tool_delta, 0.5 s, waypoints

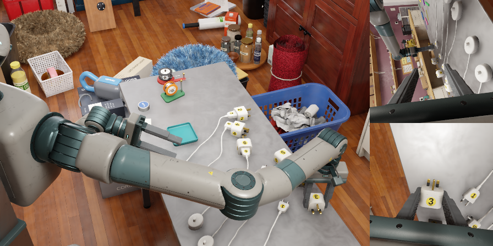R 382 1130 921, 0 100 1, -100 0 3, 49. L -55 993 1037, 93 29 -23, -27 96 8, 65. Camera 1151, -2 65 76, 100 2 0

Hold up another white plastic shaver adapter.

R498504461500500502488 L500500500500500500500
